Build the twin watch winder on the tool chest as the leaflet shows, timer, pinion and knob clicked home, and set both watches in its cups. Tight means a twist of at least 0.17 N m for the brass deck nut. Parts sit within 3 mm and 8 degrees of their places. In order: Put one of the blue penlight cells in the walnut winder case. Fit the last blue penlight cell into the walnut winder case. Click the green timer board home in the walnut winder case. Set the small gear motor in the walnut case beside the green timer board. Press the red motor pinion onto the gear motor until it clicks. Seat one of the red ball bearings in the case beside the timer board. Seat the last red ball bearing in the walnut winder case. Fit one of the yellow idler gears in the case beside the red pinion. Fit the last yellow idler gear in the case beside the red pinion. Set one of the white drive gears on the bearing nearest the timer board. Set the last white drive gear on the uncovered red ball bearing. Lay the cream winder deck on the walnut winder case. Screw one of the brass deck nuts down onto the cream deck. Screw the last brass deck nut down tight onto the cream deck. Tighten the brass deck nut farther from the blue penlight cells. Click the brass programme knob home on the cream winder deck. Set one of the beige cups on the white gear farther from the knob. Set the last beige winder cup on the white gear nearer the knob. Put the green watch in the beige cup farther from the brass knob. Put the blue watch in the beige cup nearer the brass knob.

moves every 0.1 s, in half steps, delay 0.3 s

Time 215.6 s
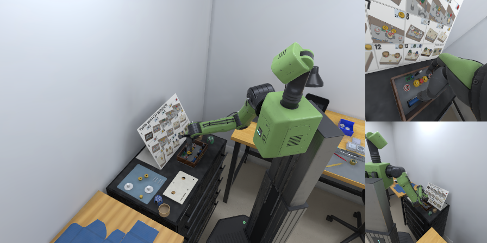C540 R512789532507599487479514597035t515511625i515579625m506544574r490540566e585740537

R467506451491468499500t501501499i501496499
R467504449491466499500t501505498i501490498m500500498r500500498
R465504450492466501500t500501500i500499500m500500501r500500501
R463504450493468503500t500505500i500498500m499500500r500500499
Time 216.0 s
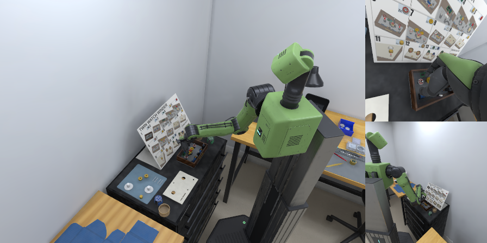C540 R505789522513598482457522588019t515523625i515570625m507544574r490540566e581744529

R462504448493468503500t500507499i500497499m500500497r500500497
R462504448495466504500t500499500i500501500m500500501r500500501
R461504451496466506500t500502500i500497500m500500501r500500501
R459504452496468506500t499497501i499504501r500500503
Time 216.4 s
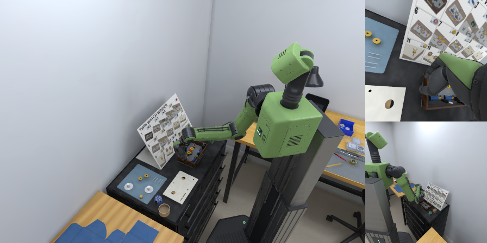C540 R498790511517597480437526573014t515526624i516566625m506544573r490540565e576746522

R457504451498468505500t500499501i499503501m500500501r500500501
R457504451499466507500
R457502451499466509500
R457502451499468509500
